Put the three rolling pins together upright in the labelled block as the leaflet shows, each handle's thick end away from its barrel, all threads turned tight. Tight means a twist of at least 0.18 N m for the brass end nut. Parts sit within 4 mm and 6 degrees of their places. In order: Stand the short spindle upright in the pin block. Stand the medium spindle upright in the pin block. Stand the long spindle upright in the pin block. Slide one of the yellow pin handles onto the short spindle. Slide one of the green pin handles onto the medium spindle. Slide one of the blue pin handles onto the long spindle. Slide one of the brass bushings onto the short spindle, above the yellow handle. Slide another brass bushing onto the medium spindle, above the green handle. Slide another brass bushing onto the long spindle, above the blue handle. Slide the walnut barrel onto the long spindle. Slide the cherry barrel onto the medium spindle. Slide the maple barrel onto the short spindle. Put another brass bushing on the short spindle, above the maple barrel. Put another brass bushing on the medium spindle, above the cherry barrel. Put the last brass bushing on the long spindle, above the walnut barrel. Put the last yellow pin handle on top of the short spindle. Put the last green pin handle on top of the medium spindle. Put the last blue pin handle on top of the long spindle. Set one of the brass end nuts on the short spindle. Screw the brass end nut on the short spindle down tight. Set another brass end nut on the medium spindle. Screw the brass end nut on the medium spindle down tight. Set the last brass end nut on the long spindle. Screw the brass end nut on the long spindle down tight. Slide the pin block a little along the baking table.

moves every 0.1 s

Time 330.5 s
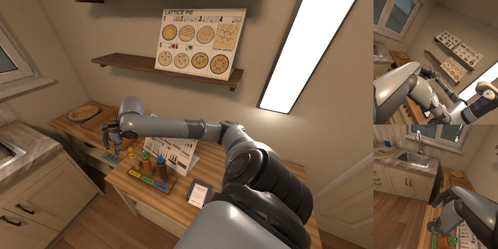C540 R426608341484594469422507562023t516519623i526574625m506543575r487541566e540588340 L430506192581525554555500417096t517513622i529394623m506393625r482393621e405584152 E450540

E449532
E426547
E421550
E439539
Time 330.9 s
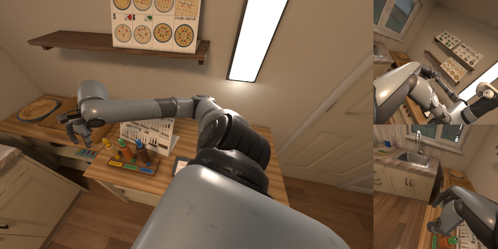C550 R399605319493594466408507539023t516519623i526574625m506543575r487541566e510585348 L442503177564525572575500434096t517513622i529394623m506393625r482393621e428581132 E436549

hold
hold
hold
hold
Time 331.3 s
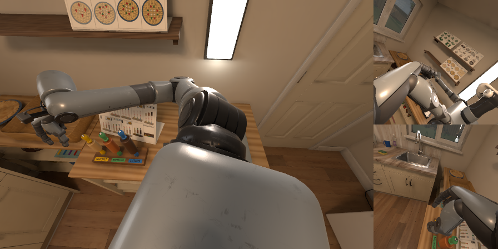C554 R389603307497594465404507528023t516519623i526574625m506543575r487541566e496583350 L449501172555525580582500443096t517513622i529394623m506393625r482393621e440579124 E429554

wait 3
Rt500498500i500502500m500500501
Rt500491501i501511501m500502513
Rt500480501i502520501m500518536
Rt501475499i503527498m500541545
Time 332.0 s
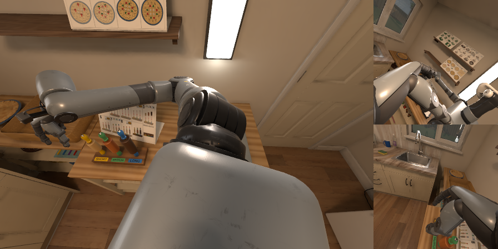C554 R389603307497594465404507528039t516509625i527585626m506546592r487541566e496583350 L449501172555525580582500443096t517513622i529394623m506393625r482393621e440579124 E429554

Rt501478497i502519498m500554533
Ri501511498m500546513
Ri500504499m500526502
Rm500511499
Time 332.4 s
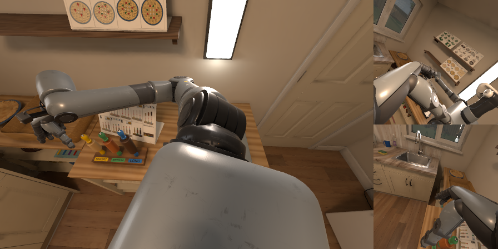C554 R389603307497594465404507528096t517488622i529605624m506603625r487541566e496583350 L449501172555525580582500443096t517513622i529394623m506393625r482393621e440579124 E429554

hold
Rt500499500
R506500503500498500500t500512502i499495501m500494500
R515500508500496501500t500518502i499489501m500488500
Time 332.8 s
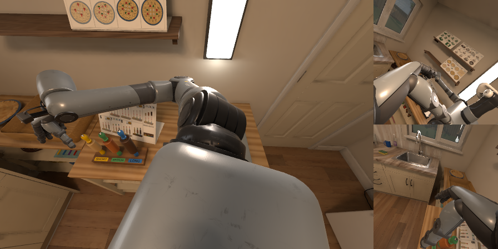C554 R390604308497594465404507527096t517490622i529604624m506606624r487541566e497583350 L449501172555525580582500443096t517513622i529394623m506393625r482393621e440579124 E429554

R527501515501492502500t500517501i499489500m500487500
R538502520501487502500t500512500i499489500m500488500
R542503522501484502500t500512500i499488500m500488500
R541504522501483503500i499487500m500488500
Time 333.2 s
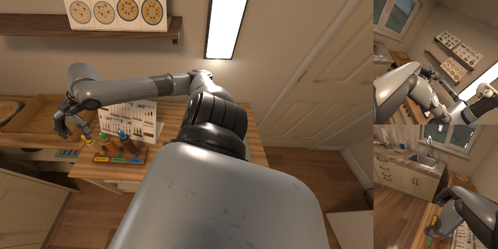C554 R405604316500594466401504510063t517509624i527588625m506589624r487541566e515578354 L449501172555525580582500443096t517513622i529394623m506393625r482393621e440579124 E429554

R538505520501482503500t500508500i499488500m500488500
R535506517501482503500t500504500i500501500m500500501
R533507516501482503500t500508499i500501500m500499500r500500499
R532509515501482502500t499501500i500497500m500496500r500500501
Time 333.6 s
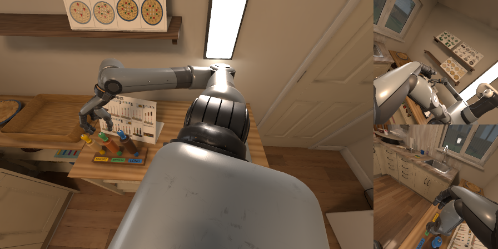C554 R421607324504595469402498483047t517518624i527582625m506582625r487541566e532574353 L449501172555524580582500443096t517513622i529394623m506393625r482393621e440579124 E429554

R532511515501482502500t499500500i500496500m500496499r500499500
R532512515501481503500i500499500m500498500r500500501
R531514514502481503500t500501500i500499500m500499500
R531515512502482502500t501505500i500497500m500497500r500500499
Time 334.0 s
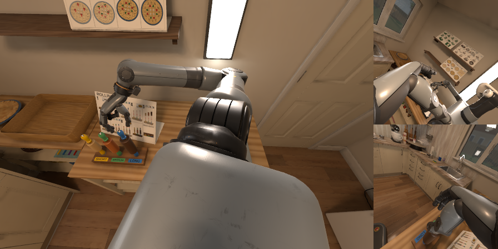C554 R435612330507596473410494456043t517518624i526578625m506578625r487540567e541576349 L449501172555525580582500443096t517513622i529394623m506393625r482393621e440579124 E429554

R531516511501482502500t500499500i500498500m500498500r500500499
R530518512501482502500i500499500r500499500
R531519512501482502500r500500501
R531521511501482502500
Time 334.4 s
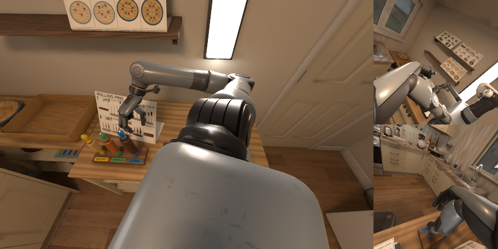C554 R449620335510597477425492434041t517518624i526576625m506576624r487540567e547579345 L449501172555525580582500443096t517513622i529394623m506393625r482393621e440579124 E429554

R532522511501481503500
R532523510501481503500
R532524510502482502500
R532525509502482502500
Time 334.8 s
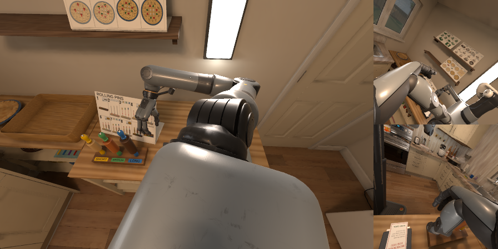C554 R463630339511598482447491416042t516518624i526576625m506576624r487540567e551580342 L449501172555525580582500443096t517513622i529394623m506393625r482393621e440579124 E429554

R533527509501482503500
R533528509501482503500
R533529509502482502500
R535530509502482502500
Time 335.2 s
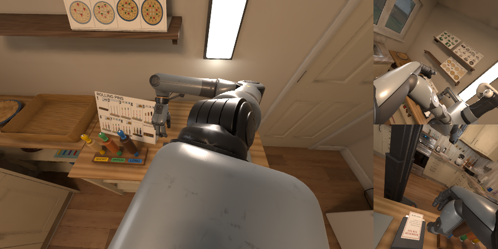C554 R478642344510599487473490404042t516518624i526576625m506576624r487540567e554581339 L449501172555525580582500443096t517513622i529394623m506393625r482393621e440579124 E429554

R535531509502482503500
R535532508502482503500
R536533508502482503500
R537533509502482503500
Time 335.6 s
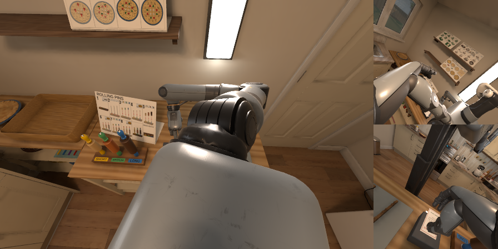C554 R494656347508599492500492400042t516518624i526576625m506576624r487540567e558581337 L449501172555525580582500443096t517513622i529394623m506393625r482393621e440579124 E429554

R537534509502483503500
R538535509502483503500
R538534509502483503500
R538533509502484502500
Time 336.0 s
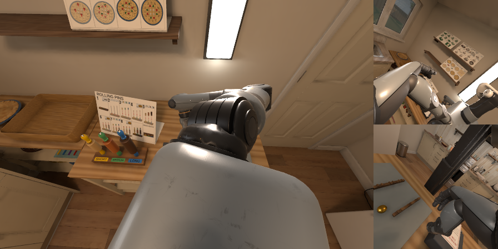C554 R510672352505600496527495404042t516518624i526576625m506576624r487540567e560581335 L449501172555525580582500443096t517513622i529394623m506393625r482393621e440579124 E429554

R538533509501485502500
R538532509501485503500
R538530509502485503500
R537527510502486502500
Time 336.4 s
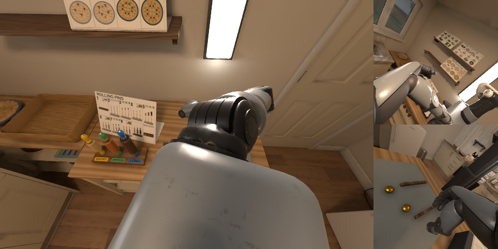C554 R528686356502600498548497412042t516518624i526576625m506576624r487540567e561582333 L449501172555525580582500443096t517513622i529394623m506393625r482393621e440579124 E429554

R531521509502489502500
R523513507501493502500
R514507504501496501500
hold
